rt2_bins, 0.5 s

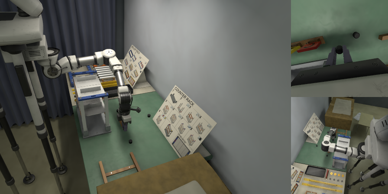R 598 -336 70, 0 -1 -100, 2 -100 1, 20. Base. Camera 310 -1211 908, 36 76 -55, 92 -39 6

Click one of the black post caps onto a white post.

0 80 123 208 127 127 128 255 128 128 128
